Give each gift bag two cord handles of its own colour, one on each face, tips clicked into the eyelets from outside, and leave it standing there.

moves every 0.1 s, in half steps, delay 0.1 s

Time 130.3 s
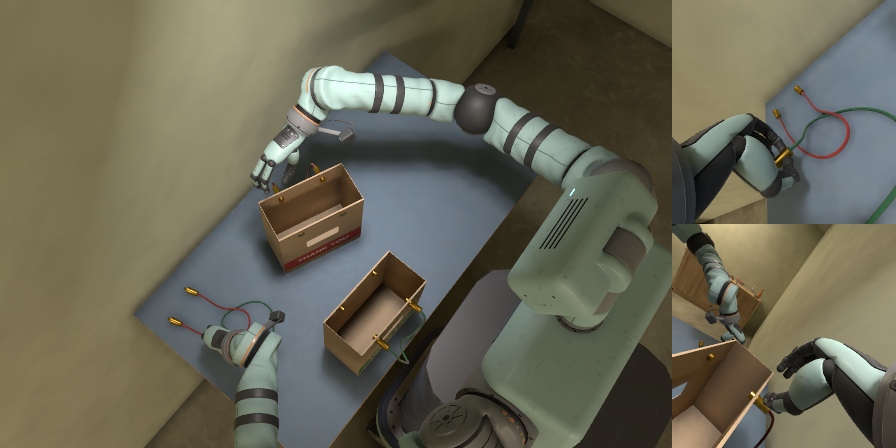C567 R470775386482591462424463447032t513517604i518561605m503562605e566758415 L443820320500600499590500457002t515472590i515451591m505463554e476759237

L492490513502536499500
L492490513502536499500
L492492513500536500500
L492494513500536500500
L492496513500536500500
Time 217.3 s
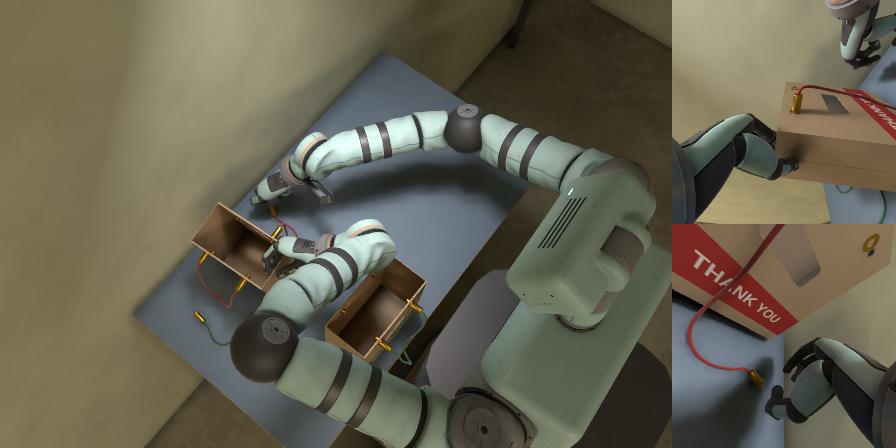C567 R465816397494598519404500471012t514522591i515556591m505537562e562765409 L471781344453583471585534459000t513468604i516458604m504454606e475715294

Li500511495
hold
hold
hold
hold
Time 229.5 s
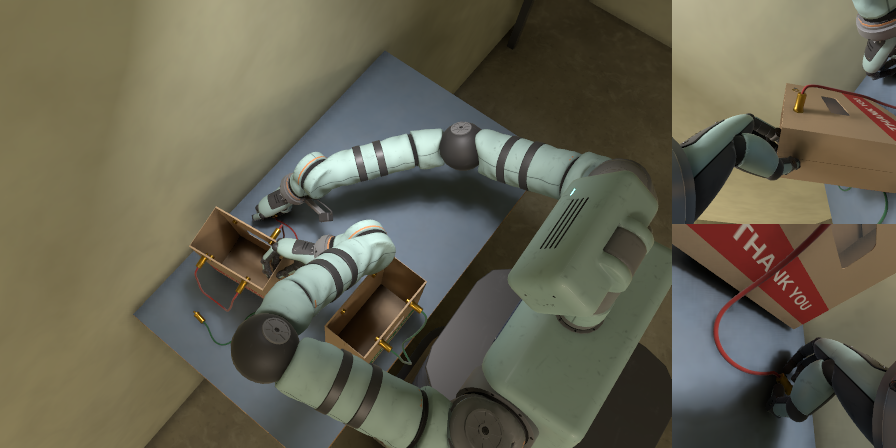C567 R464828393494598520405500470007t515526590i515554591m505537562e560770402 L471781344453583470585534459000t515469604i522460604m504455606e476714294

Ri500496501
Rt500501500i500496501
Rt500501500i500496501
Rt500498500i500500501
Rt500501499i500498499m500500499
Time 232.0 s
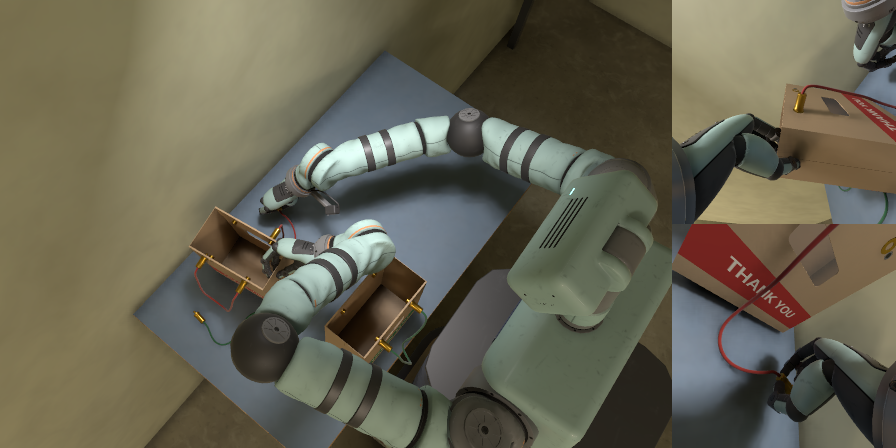C567 R468820394494598520405501470002t515528590i516548591m505537554e563768408 L471781344453583470585534459000t515469604i522460604m504455606e476714294

hold
hold
hold
hold
hold
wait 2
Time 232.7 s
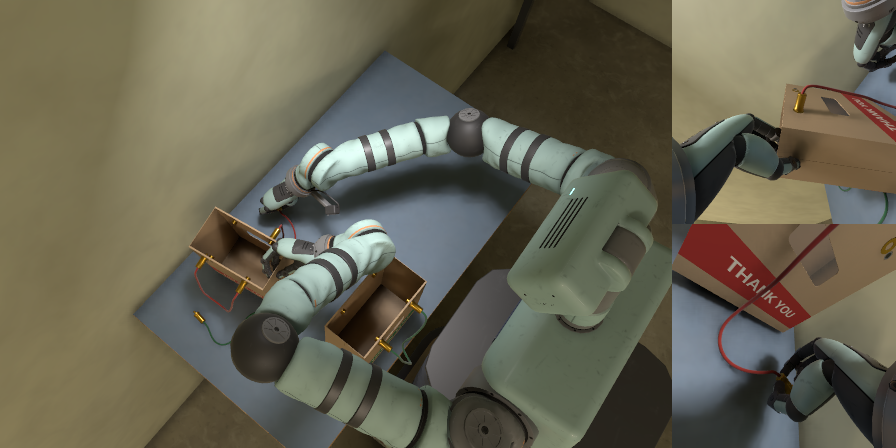C567 R468820394494598520405501470002t515528590i516548591m505537554e563768408 L471781344453583470585534459000t515469604i522460604m504455606e476714294

hold
R506496498500498503500
R519490498499496506500
R534484499497492510500
R554476499492484516500
R572472498490480520500i501495497m500501499 L504496499500502500500
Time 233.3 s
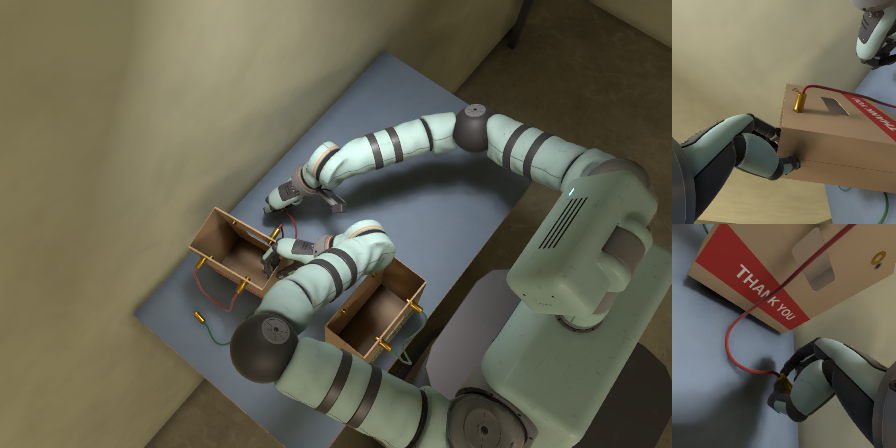C567 R472818393488598518406495465002t515528590i516548591m505537554e572769415 L471781344453583470585534459000t515469604i522460604m504455606e476714294

R579470498490478523500t501505498i501494497 L505496504500508500500
R578470496489478521500t501506498i501493496 L506496508499516498500
R575468496487476520500t501507497 L506496508499520498500
R575466496487476520500t501508497i501492496 L504494509499522498500
R577460492489474516500t501509496 L506496511498524497500
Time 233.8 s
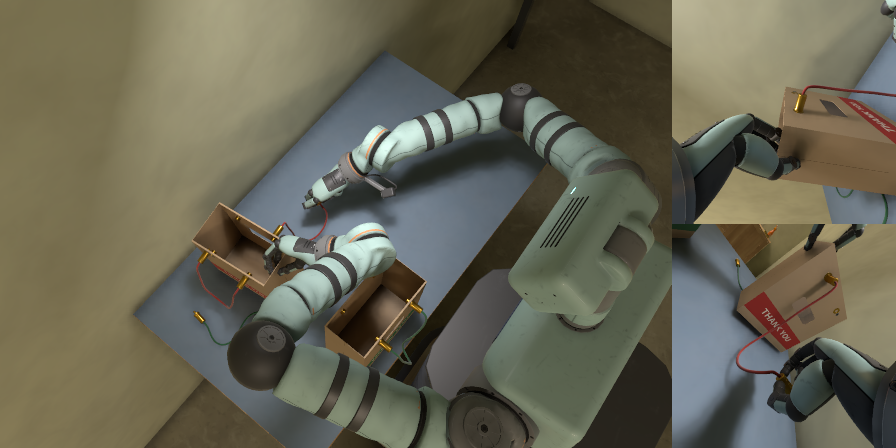C567 R492810393466594504419472449002t515528590i516548591m505538553e597770427 L472781346451583475580532449000t515469604i522460604m504455606e473718290

R577450489490470510500 L507496512496528495500
R573442484492468506500i501492495 L507496512498530494500
R568436481495468504500 L508496514498532497500
R564434479496466501500 L507496515498534497500
R561436478497468500500 L507498515498534497500
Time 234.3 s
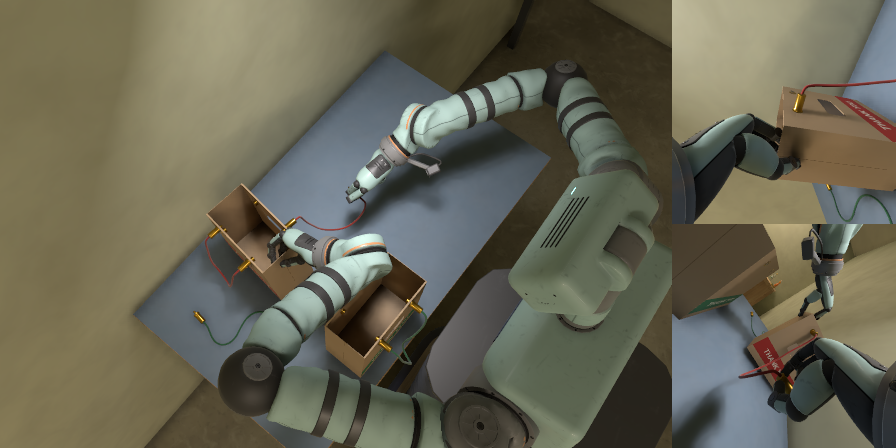C567 R512796389460591488438463431002t515528590i515548591m505538553e613760433 L473781351449585486564527428000t515469604i522459604m504455606e470722282

R545450483499476498500 L508498517499536498500
R527468489500484500500 L508498517502538499500
R514484495 L508498517503538500500
Rt501506498i501494497 L508498517501538502500
Rt501504499i501496498 L508498517500540500500
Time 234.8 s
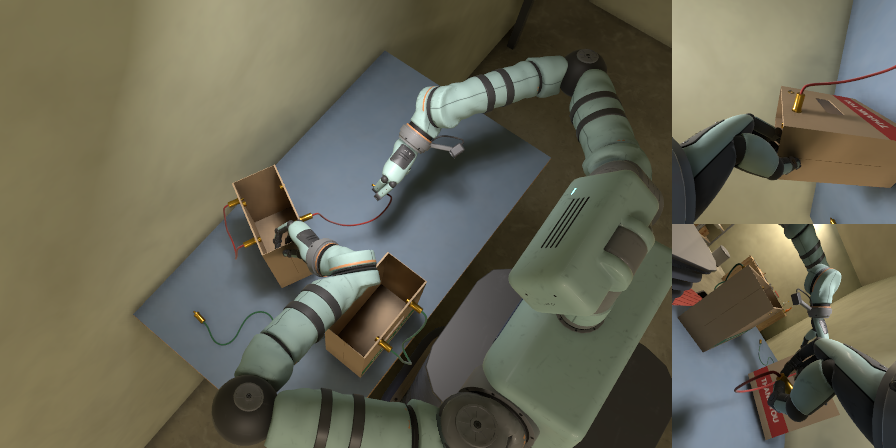C567 R520787386462591481450463422002t515528590i515548591m505538553e616757434 L475781357447585504535526410000t515469604i522459604m504456605e468725273

L506498518502540499500
L506498518502540499500
L506498518500540500500
L506498518500538500500
L508498517500536497500e503488490
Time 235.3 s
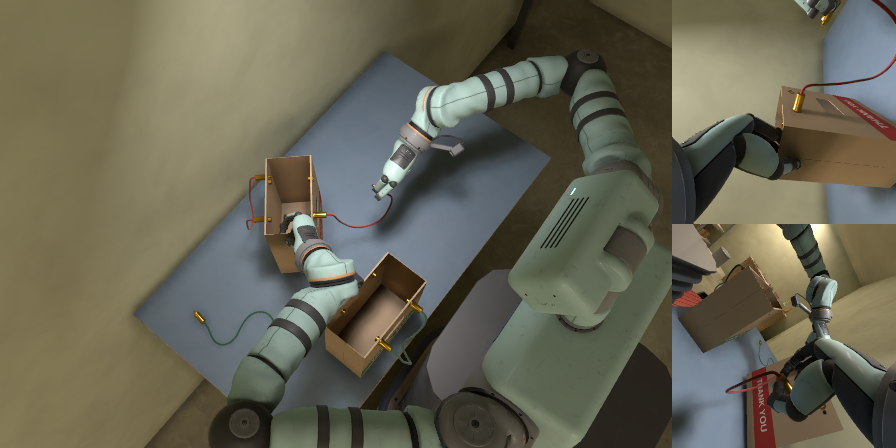C567 R520787386462591481450463422003t515528591i516548591m505538553e616757434 L477781363452585523500526403000t516469604i522459604m504456605e468725266

L506498518500536497500
L506496518502536499500
L507496515501534502500
L505498514501530504500
L507502515496528508500
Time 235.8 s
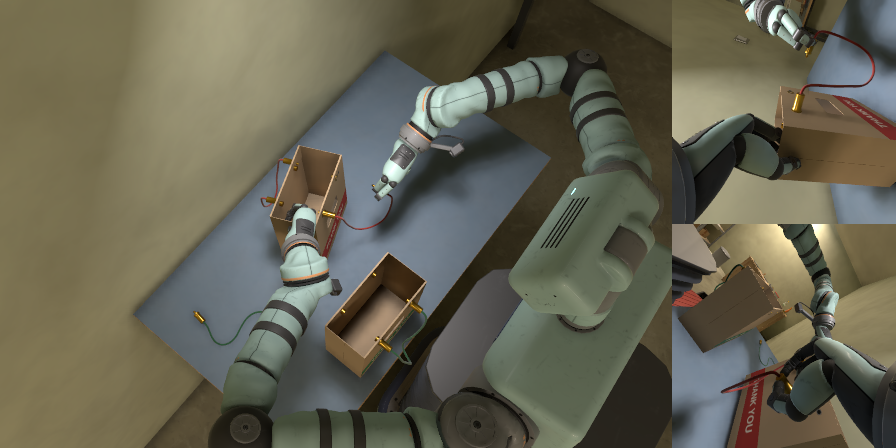C567 R520787386462591481450463422003t515528591i516548591m505538553e616757434 L478781368461584537468526409000t516469604i522459604m504456605e469721265

L508506514492526509500
L508504514492524509500
L507504512493522510500
L504504509493520510500
L503502508494518509500t503488496i494510495m500502499
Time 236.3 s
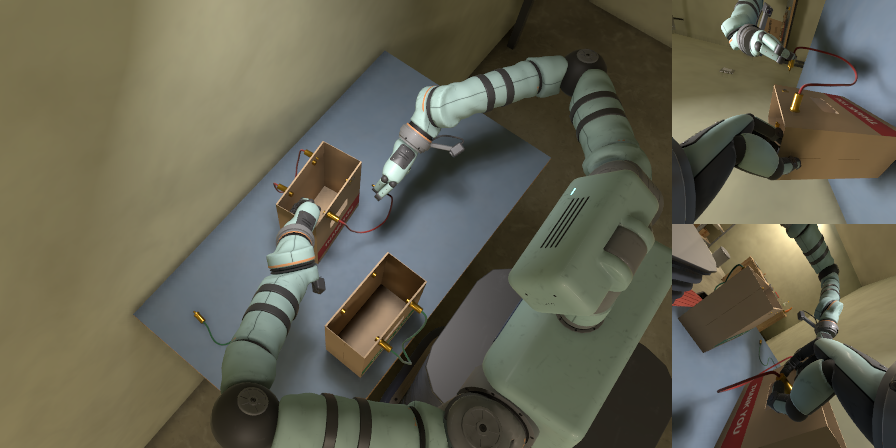C567 R520787386462591481450463422003t515528591i516548591m505538553e616757434 L480783373463583541446516417000t516469604i522459604m504457605e471713274

L502500503496510505500t501496499i498503499m500501500
Lt500501500i500499500m500499500
Lt500501500m500498500
Lt500501500i501498500m500497500
Lt500502500i501498500m500497500
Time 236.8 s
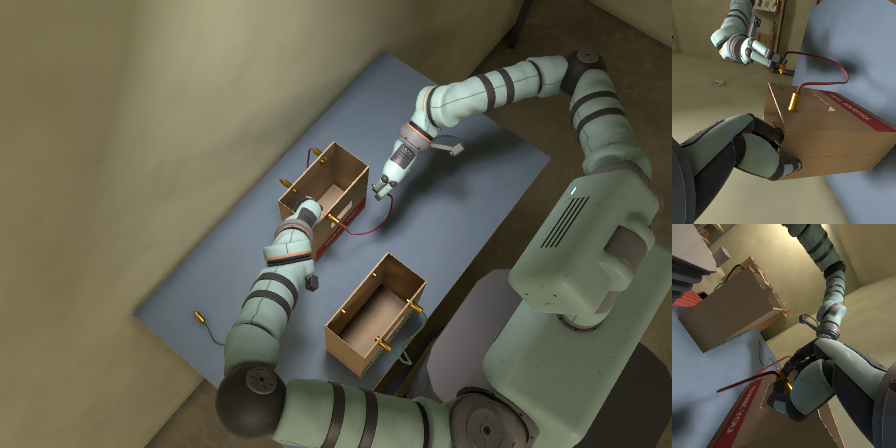C567 R520787386462591481450463422003t515528591i516548591m505538553e616757434 L480784374463583541440512421002t516471605i523458604m504455605e472711276

Lt499505499i501492500m500492500
Lt498507499i498488501m500491500
Lt498505500i497490501
Lt498502500i496493501m499496500
L502494499t498501500m499497500
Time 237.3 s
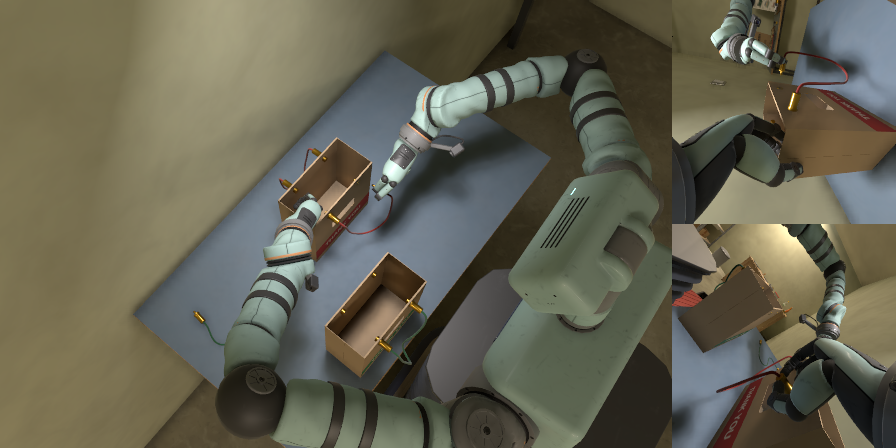C567 R520787386462591481450463422003t515528591i516548591m505538553e616757434 L480784374463583541440512421019t514477604i521446605m504445605e472711276

L502480499t499506500i498493500m499493500
L503466500499500498500i498493500
L514454512493500488500
L524448525486498478500
L527456529483498475500
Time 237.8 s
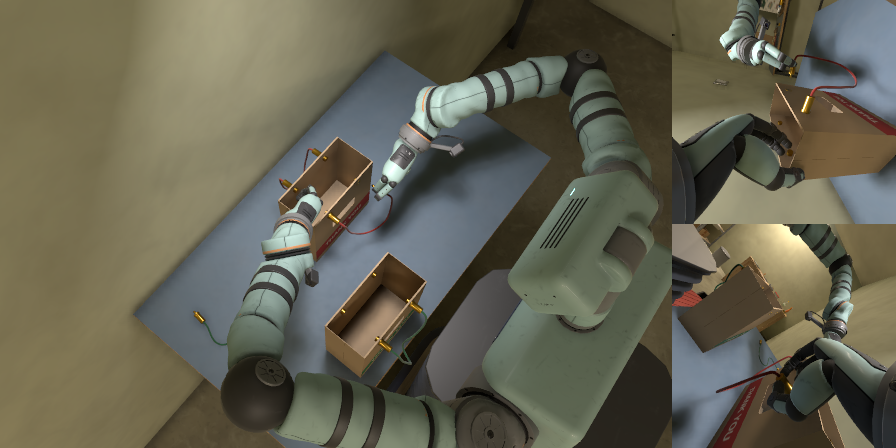C567 R520787386462591481450463422003t515528591i516548591m505538553e616757434 L482777375468587538441513420031t513483604i518439605m503439605e481695284

L526468531484498472500
L526476531485496471500e564466574
L526480531485498471500e544490562
L525486529485498471500e529506551
L526492528485498471500e517518545
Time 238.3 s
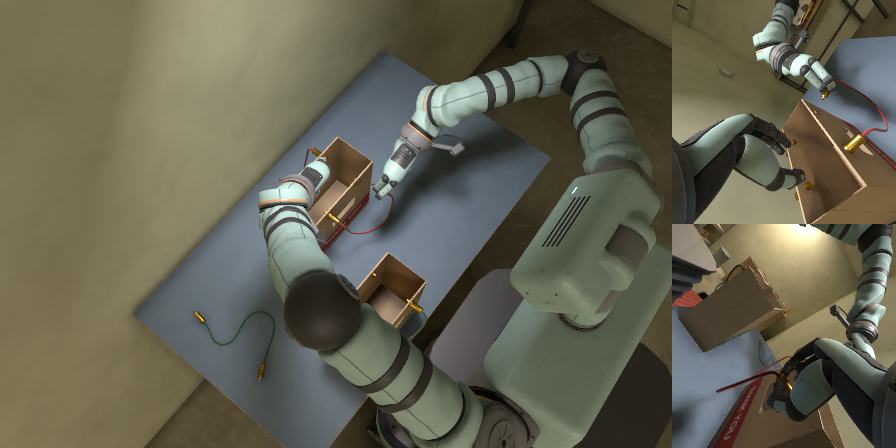C567 R520787386462591481450463422003t515528591i516548591m505538553e616757434 L489770384492597524447516417032t513483604i518438605m503438605e497686302

L529496528485500471500e506528541
L527500529485500471500e498536537
L526504528487498470500e489544536
L526508528489498468500e484552532
L526508528489500468500e485556529
